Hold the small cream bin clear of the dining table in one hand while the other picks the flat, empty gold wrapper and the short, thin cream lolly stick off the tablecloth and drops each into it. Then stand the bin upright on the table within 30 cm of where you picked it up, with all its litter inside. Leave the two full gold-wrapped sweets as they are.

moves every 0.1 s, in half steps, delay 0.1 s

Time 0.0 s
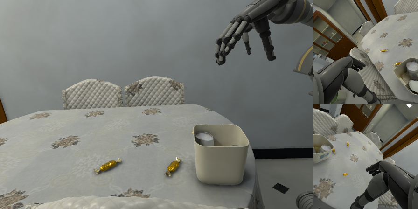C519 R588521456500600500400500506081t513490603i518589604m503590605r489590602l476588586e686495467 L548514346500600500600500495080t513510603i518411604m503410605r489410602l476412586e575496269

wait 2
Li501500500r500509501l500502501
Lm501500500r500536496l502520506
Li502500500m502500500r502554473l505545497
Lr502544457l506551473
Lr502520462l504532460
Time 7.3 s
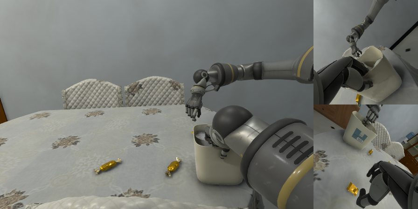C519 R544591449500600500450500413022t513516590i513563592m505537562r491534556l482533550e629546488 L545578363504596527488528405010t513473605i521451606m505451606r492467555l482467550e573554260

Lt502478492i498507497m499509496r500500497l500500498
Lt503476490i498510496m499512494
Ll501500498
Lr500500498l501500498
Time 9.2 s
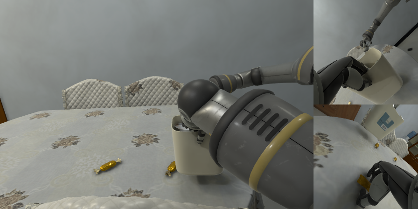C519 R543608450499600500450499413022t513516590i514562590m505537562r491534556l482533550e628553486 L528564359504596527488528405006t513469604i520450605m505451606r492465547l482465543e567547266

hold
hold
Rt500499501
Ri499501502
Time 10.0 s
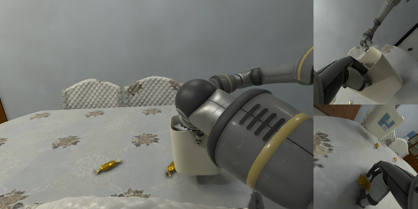C519 R543608450499600500450499413022t513516590i514562591m505537562r491534556l482533550e628553486 L528564359504596527488528405006t513469604i520450605m505450606r491464547l482465543e567547266

Rt500500501i499502502
Rt501504500i500497501
Rt501505500i501495501
hold
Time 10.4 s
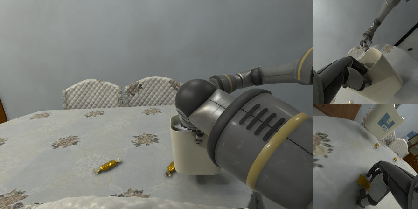C519 R543608450499600499450499413021t513516590i514562591m505537562r491534556l482533550e628553486 L528564359504596527488528405006t513469604i520450605m505450606r491464547l482465543e567547266

hold
R504512502i500496501
Rt500502501i500496501
Rt500503501i500496501
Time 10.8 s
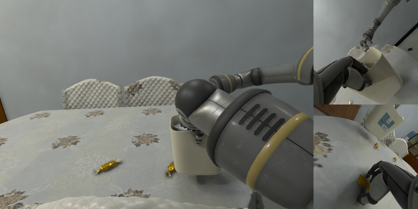C519 R543608450499600499450499414015t514520590i515558591m505537562r491534556l482533550e628553486 L528564359504596527488528405006t513469604i520450605m505450606r491464547l482465543e567547266

Rt500504501i500496501
Rt501504500i501496501 Lt501480492m499513493
Rt501503501i500500501
Rt500501500i500499500r500500499l500500499
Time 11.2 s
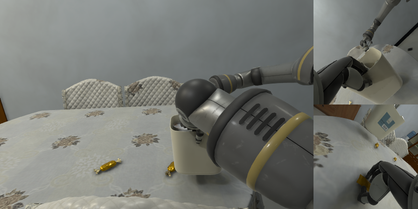C519 R543608450499600500450499414011t514522590i515554591m505537562r491534556l482533550e628553486 L528564359504596527488528405006t513469604i520450605m505450606r491464547l482465543e567547266

Rt500503499i500497499m500500498r500500497l500500498
Rm500500497
Ri501496499l501500498
Rm500500497r500500498l501500498
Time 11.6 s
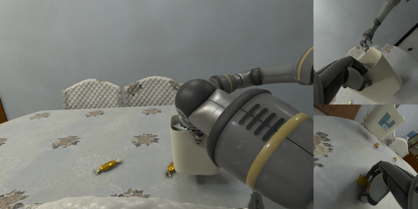C519 R543608450499600500450499414010t514523590i515554590m505537561r491534554l482533549e628553486 L528564359504596527488527405006t512469604i520450605m504451606r491464547l482465543e567547266

hold
hold
R502506500i500496500m500500498r500501498l500501498
R502498500
R500488500
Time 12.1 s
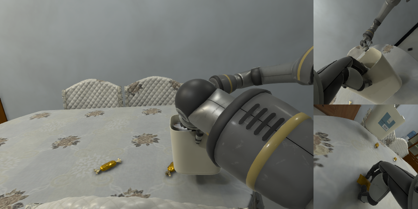C519 R543608450499600500450499414010t514523590i515555591m505537557r492534551l482534546e628553486 L528564359504596527488527405006t512469604i520450605m504451606r491464547l482465543e567547266

R500476500
R499462492500504500500t500504499i501494498m500500499r500500499
R500450478500510500500t500505498i501493497r500501498l500500499
R497438462500520500500i501492497m500500498
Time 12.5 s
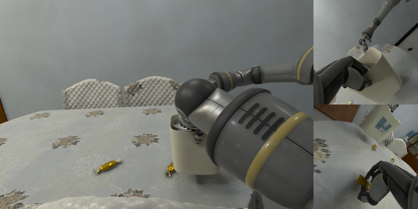C519 R543602448500600500448500415010t514523591i515554592m505537556r492535550l482534545e628551487 L528564359504596527488527405006t512469604i520450605m504451606r491464547l482465543e567547266

R497430447500530500500t500506498r500501498l500501498
R496426437500536498500e492480501
R494424433500538500500m500501498
R494422433500538500500
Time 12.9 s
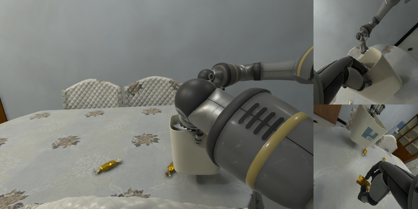C519 R543589439500600500433500426010t514523591i515554592m505537554r492536548l482535543e628547488 L528564359504596527488527405006t512469604i520450605m504451606r491464547l482465543e567547266

R496424433498538500500
R494422433498538500500
R494420431500538500500
R494424431500538498500
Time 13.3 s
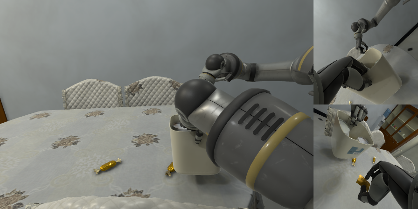C519 R541569422500600500413500451010t514523591i515554592m505538553r492536548l482535543e620548485 L528564359504596527488527405006t512469604i520450605m504451606r491464547l482465543e567547266

R494428431500538498500
R493442423500538500500
R492460411500536500500e395490434
R493484403500534500500e399490423
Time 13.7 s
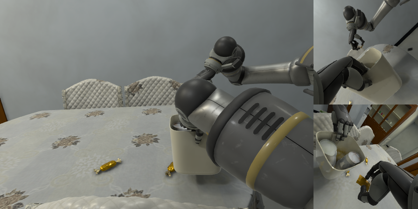C519 R540555406500600500403500477010t514523591i515554592m505538552r492536548l482535543e599548476 L528564359504596527488527405006t512469604i520450605m504451606r491464547l482465543e567547266

R493506397500530500500e409484421
R494522409500524500500e432474436 Lt500480492
R494530433500518500500e458474456
R497524464498512500500e478488474
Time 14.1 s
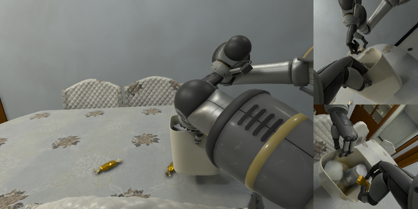C519 R538557386500600501400500497010t514523591i515554592m505538552r492536548l482535543e580544460 L528564359504596527488527405006t512469604i519450605m504451606r491464547l482465543e567547266

R499512486
hold
R500500500
hold
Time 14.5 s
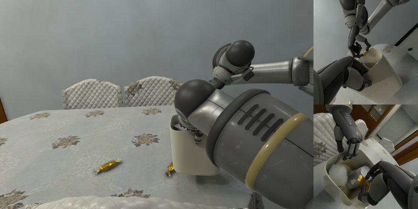C519 R538560383500600500400500501010t514523591i515554592m505538552r492536548l482535543e577543457 L528564359504596527488527405006t512469604i519450605m504451606r491464547l482465543e567547266

hold
Rt500504498i501495497
R500498500t500501499i500498499
R500496500t500499500i500501500
hold
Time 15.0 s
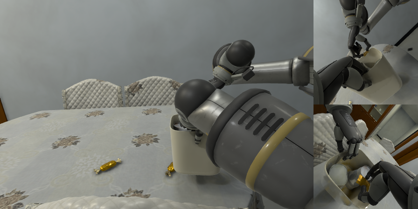C519 R538559383500600500400500501010t514523591i515554592m505538552r492536548l482535543e577543457 L528564359504596527488527405006t512469604i519450605m504451606r491464547l482465543e567547266

R500498500t500498500i500501500
R498496504t500497500i500504500m500499503r500499502l500499501
R488486517500504500500t499496500i499506500m500500505r500499504l500498504
R477480536500510500500t500498500m500500505r500499503l500499503
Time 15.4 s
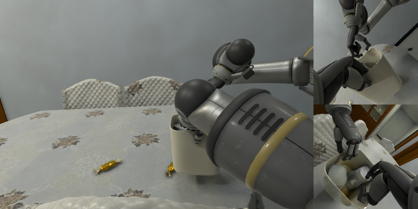C519 R538559383500600500400500501013t514521591i515555592m505538553r492535548l482535543e577543457 L528564359504596527488527405006t512469604i519450605m504451606r491464547l482465543e567547266

R460478561500518500500m500500505r500498503l501498503
R449480580500526500500m500500504r500498503l501499503
R442494587500530500500m500499504l501499503
R444514583502530500500r500500502e522500524
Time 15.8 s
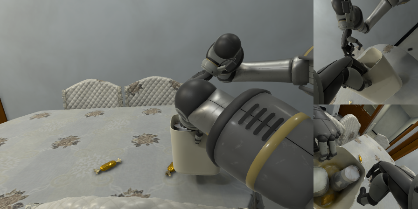C519 R530554395500600499401500514018t514519591i514560592m505537560r492533552l482532547e581541461 L528564359504596527488527405006t512469604i519450605m504451606r491464547l482465543e567547266

R449534578502534500500e520506520
R451546574500538502500l500500501
R451556572500538502500r500501501
R453560572500538500500
